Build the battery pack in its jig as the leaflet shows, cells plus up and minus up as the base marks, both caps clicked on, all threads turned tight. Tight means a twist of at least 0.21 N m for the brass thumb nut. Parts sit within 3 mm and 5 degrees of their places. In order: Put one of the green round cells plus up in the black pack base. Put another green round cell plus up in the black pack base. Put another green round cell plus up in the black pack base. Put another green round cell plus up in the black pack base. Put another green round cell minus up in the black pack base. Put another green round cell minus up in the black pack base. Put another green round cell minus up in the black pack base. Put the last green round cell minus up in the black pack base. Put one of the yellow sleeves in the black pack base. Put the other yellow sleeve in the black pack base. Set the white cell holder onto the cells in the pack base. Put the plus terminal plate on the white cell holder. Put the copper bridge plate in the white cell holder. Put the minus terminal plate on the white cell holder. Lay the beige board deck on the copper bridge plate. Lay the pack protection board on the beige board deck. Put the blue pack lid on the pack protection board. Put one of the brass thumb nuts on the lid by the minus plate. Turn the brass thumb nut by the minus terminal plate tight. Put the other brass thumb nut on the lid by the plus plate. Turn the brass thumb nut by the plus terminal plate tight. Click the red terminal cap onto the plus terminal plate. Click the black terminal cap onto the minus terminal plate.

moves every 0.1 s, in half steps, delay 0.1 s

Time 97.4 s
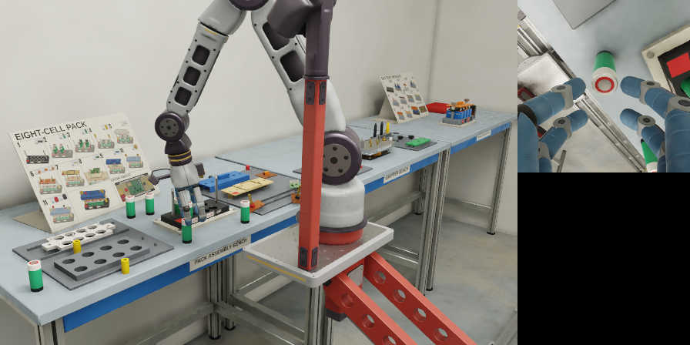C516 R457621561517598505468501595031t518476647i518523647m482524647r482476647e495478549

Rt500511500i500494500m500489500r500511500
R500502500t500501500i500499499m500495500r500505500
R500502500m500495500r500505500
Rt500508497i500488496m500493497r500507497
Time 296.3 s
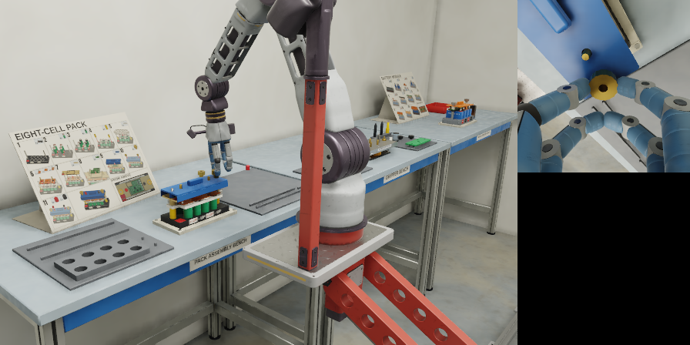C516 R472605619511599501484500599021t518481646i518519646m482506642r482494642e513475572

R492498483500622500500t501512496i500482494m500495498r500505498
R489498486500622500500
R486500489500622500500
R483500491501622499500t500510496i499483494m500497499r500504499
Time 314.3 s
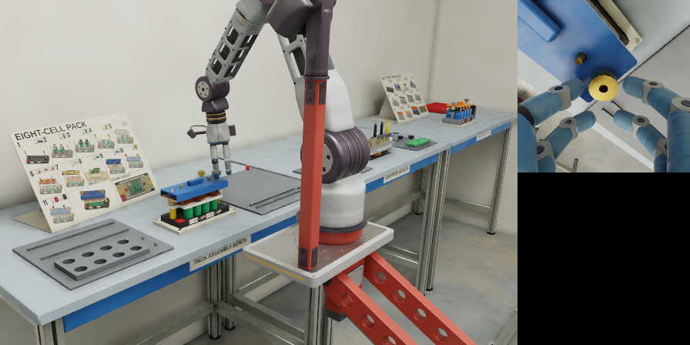C516 R472605618510599501491500600038t518473646i518527647m482520645r482481645e513475572

R500498500t500502500
R500480500t500501500i500499500
R499460504500498500500m500501500
R494456520500488500500m500501500
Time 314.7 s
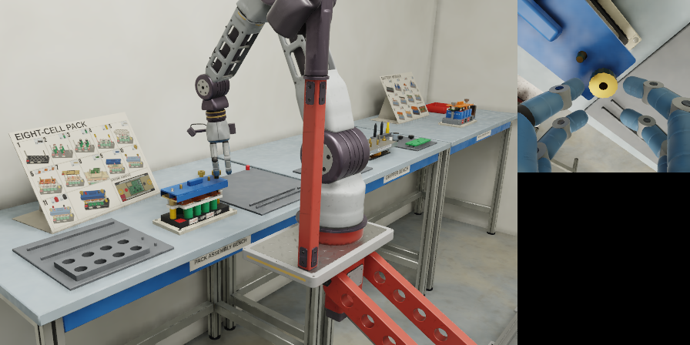C516 R472603618510599501491500600037t518474646i518527647m482525646r482475646e514475571

R487468541499478501500
R480492568497464503500
R474512588497452503500
R469526599499444501500
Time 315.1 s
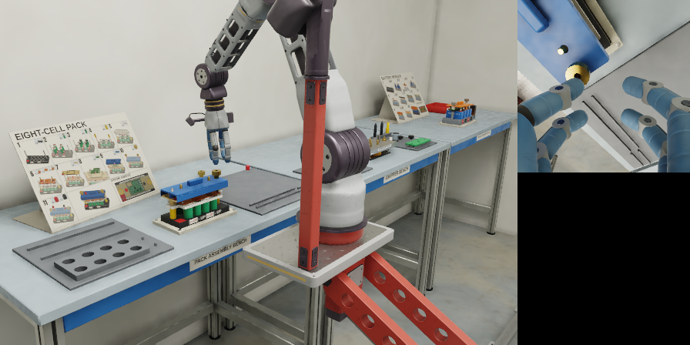C516 R469598629508600502471501596036t518474646i518526647m482526646r482475646e515475572

R469528602500442503500
R469530602500442503500
R469530602500442503500
R469530602500442503500
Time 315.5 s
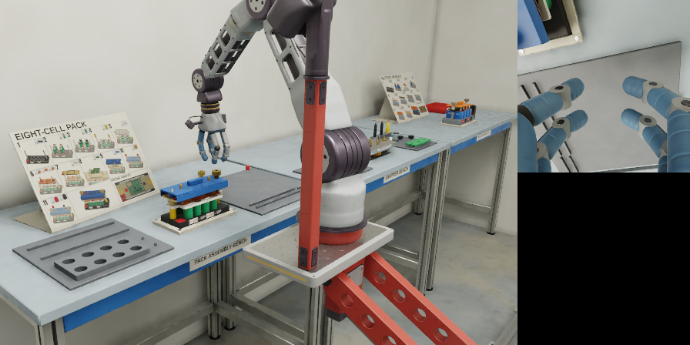C516 R463604650506600504435501576036t518474646i518526647m482526646r482475646e508484587

R469530602501444501500
R469530602503444503500
R469530602503442503500
R470530603503442503500
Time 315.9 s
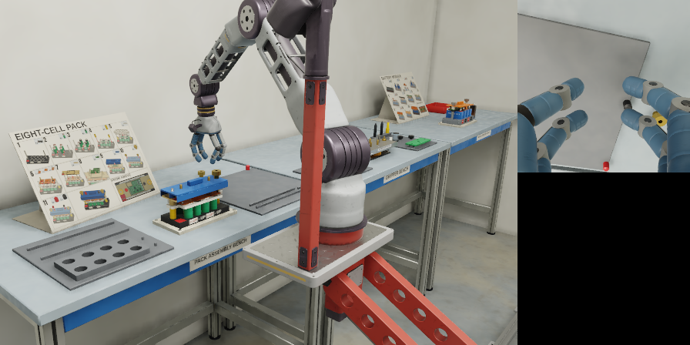C516 R457610671503600506410500544036t518474646i518526647m482526646r482475646e502496601

R469530602504442501500
R469530602504442501500
R469528602506442500500
R470528598504444499500
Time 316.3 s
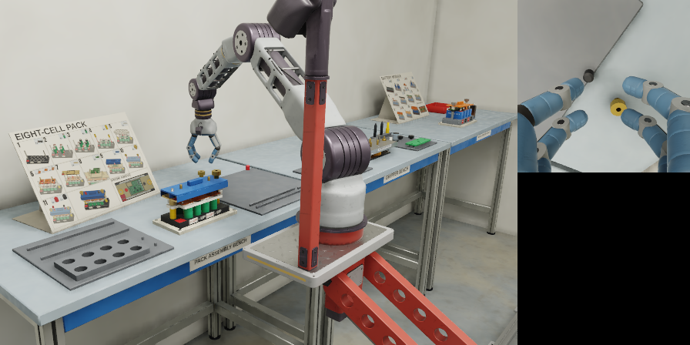C516 R450616693499600508400499503036t518474646i518526647m482526646r482475646e498511614

R473528589504450499500
R479530566504464501500
R487528541504478501500
R496516518503490500500
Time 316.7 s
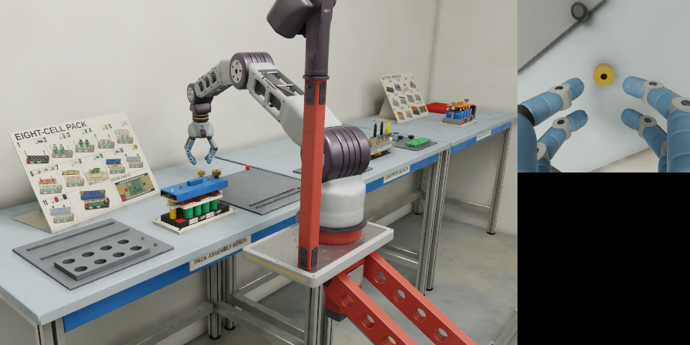C516 R446622709497600509404500472036t518474646i518526647m482526646r482475646e494532625

R497508506
R500500500
hold
R500502500
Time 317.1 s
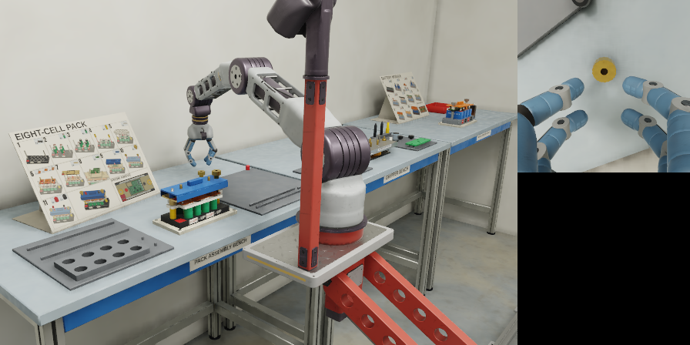C516 R445623710497599510405501470036t518474646i518526647m482526646r482475646e494536626

R501516499499498501500
R501532496
R501538496
R499534499t500501500i500498500m500499500
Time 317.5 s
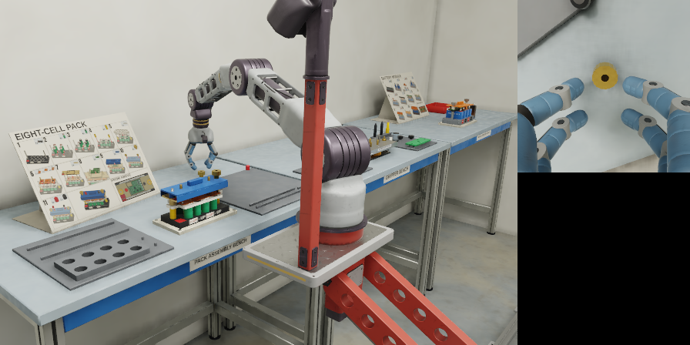C516 R445627710497599509405500469036t518474646i518526647m482526646r482475646e494537626

R500522500t500504500i500495500m500496500r500504501
R500510500t500508500i500492500m500492500r500507501
R500502500t500510500i500490500m500489500r500510500
Rt500502499i500496499m500497499r500504499
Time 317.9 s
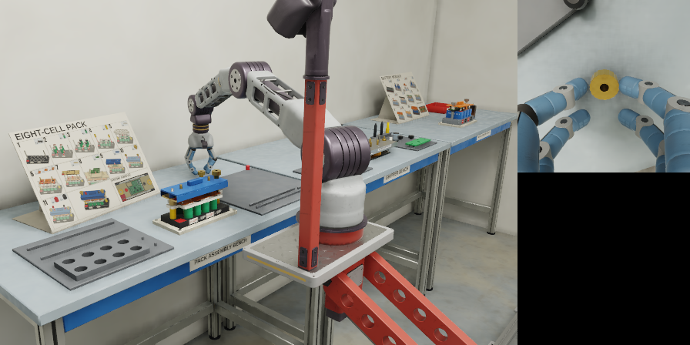C516 R445631710497599510405500469026t518479646i518521647m482521646r482479647e493539627

R500502500t500510496i500484494m500486494r500515494
Rt500520490i500469484m500474486r500527485
Rt500528486i500461477m500465479r500535479
Ri500463478m500475485r500524485
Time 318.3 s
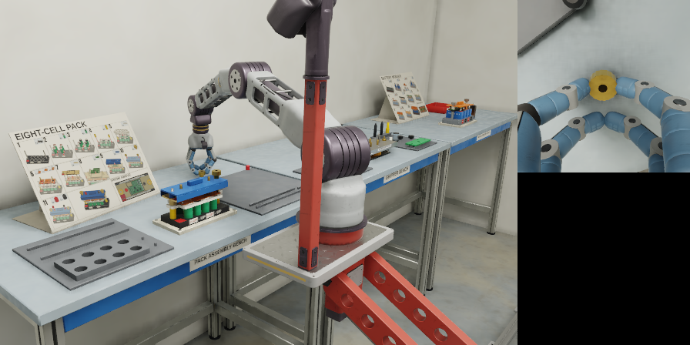C516 R445632710497599510405500469020t518481646i518518646m482506641r482495641e493539627

R501498499t500528486i500462478r500524486
R500486494500496500500
R500470486500492500500
R497466460500482500500
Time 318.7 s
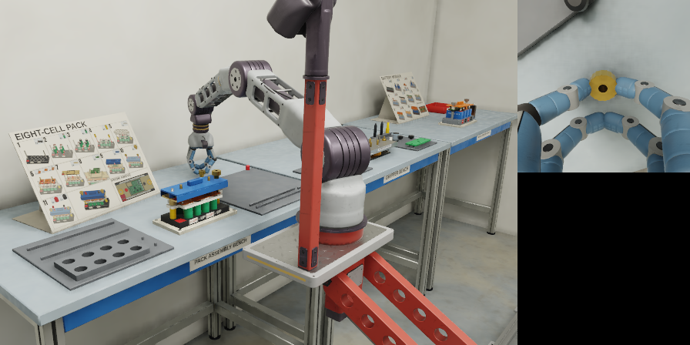C516 R445630709496599510406500467019t518482645i518518645m482505640r482495641e493538627

R496470434499470499500
R495472409497460497500
R495472398499454496500
R495470395497452497500
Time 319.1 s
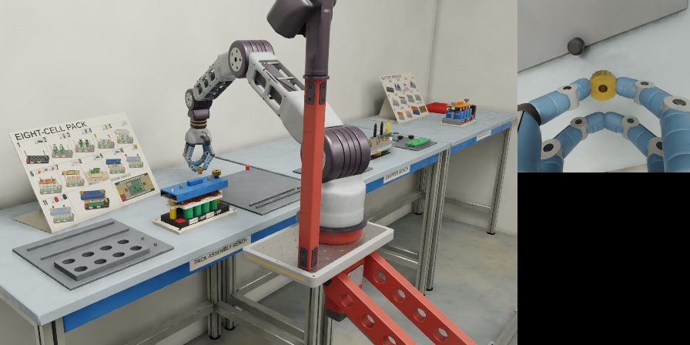C516 R444624694496600508415501447019t518482645i518518645m482505641r482496641e494523620

R493470394497450497500
R495470395497452497500
R495470393497452497500
R496472394496452499500
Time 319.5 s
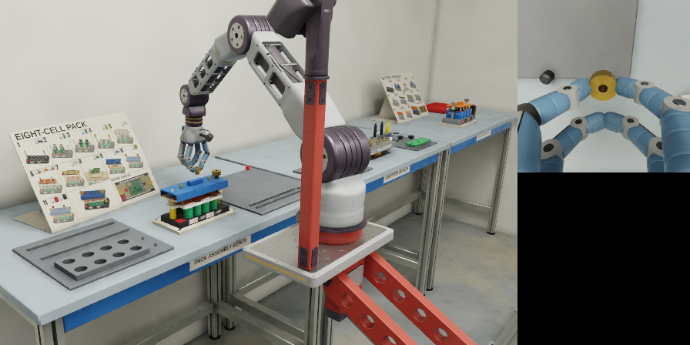C516 R443618672495600506439502421019t518482645i518518645m482505641r482496641e494506607

R495472395496450499500
R495470395496450499500
R493470394497452500500
R495470393497452500500
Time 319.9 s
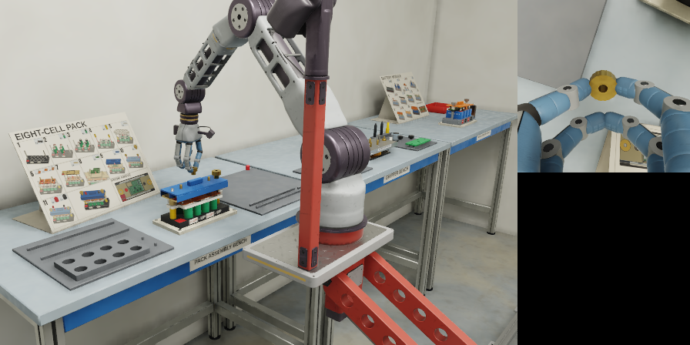C516 R442612650495600502471500404019t518482645i518518645m482505641r482496641e496495595

R495472395497452500500
R495472395497452500500
R495472395497452500500
R495470393499450501500
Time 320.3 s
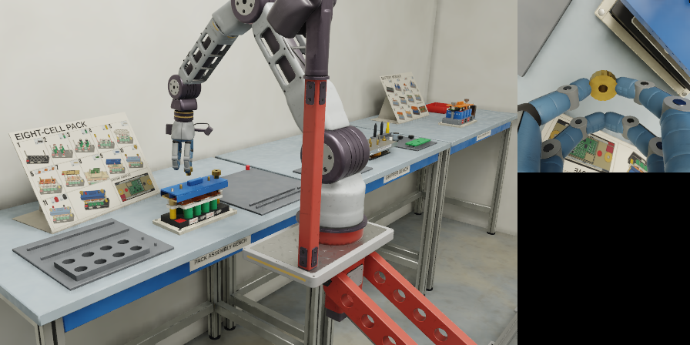C516 R440606628494600499505500400019t518482645i518518645m482505641r482496641e499485582

R495470395499450501500
R495470395497452503500
R495472395496452501500
R495472395497452503500
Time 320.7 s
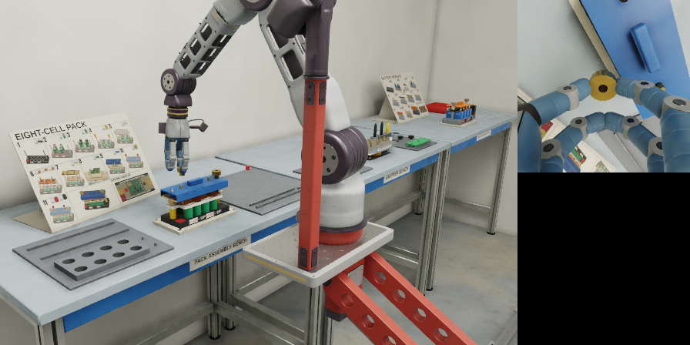C516 R439600606493600497540499408019t518482645i518518645m482505641r482496641e503478569

R495476401497456503500
R496484419499464501500
R497498441499472501500
R499516465499482501500
